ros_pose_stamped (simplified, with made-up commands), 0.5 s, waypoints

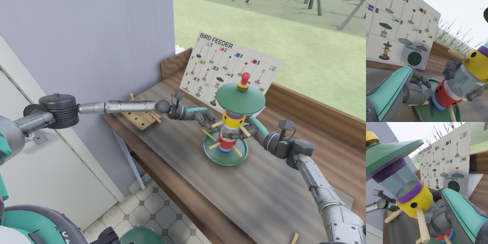R 581 -2 1074, -45 80 -40, 87 49 0, 43, tips 16 16 124, 23 71 124, 6 75 124, -10 43 55, -22 42 50. L 596 51 1013, -1 -90 -44, -100 -1 5, 0, tips 19 -45 123, 19 -62 126, 6 -44 75, -10 -40 66, -21 -39 60. Base. Camera 200 -159 1538, 48 47 -74, 69 -73 -1
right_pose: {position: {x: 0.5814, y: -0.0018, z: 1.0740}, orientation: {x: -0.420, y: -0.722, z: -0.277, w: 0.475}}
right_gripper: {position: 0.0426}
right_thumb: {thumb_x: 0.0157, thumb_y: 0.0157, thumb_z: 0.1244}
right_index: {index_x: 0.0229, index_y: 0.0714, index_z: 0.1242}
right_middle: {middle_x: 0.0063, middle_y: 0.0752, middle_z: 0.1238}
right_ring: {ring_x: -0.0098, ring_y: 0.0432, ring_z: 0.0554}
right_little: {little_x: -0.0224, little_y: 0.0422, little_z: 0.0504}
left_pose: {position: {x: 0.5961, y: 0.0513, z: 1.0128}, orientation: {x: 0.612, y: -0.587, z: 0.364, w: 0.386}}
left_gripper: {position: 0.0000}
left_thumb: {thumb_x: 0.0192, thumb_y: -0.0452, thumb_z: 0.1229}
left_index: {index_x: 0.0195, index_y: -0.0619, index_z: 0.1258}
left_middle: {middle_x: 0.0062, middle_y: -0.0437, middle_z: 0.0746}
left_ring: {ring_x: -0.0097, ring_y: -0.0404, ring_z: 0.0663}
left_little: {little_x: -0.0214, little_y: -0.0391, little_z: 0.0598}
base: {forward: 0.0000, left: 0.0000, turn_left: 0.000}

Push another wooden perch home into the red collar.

right_pose: {position: {x: 0.5816, y: -0.0009, z: 1.0737}, orientation: {x: -0.422, y: -0.722, z: -0.275, w: 0.475}}
right_gripper: {position: 0.0278}
right_thumb: {thumb_x: 0.0135, thumb_y: 0.0492, thumb_z: 0.1159}
right_index: {index_x: 0.0220, index_y: 0.0569, index_z: 0.1207}
right_middle: {middle_x: 0.0064, middle_y: 0.0607, middle_z: 0.1194}
right_ring: {ring_x: -0.0099, ring_y: 0.0423, ring_z: 0.0565}
right_little: {little_x: -0.0221, little_y: 0.0423, little_z: 0.0505}
left_pose: {position: {x: 0.5936, y: 0.0576, z: 1.0110}, orientation: {x: 0.631, y: -0.586, z: 0.351, w: 0.368}}
left_gripper: {position: 0.0077}
left_thumb: {thumb_x: 0.0152, thumb_y: -0.0302, thumb_z: 0.1249}
left_index: {index_x: 0.0154, index_y: -0.0624, index_z: 0.1258}
left_ring: {ring_x: -0.0097, ring_y: -0.0404, ring_z: 0.0664}
left_little: {little_x: -0.0212, little_y: -0.0391, little_z: 0.0599}
base: {forward: 0.0001, left: 0.0000, turn_left: 0.000}
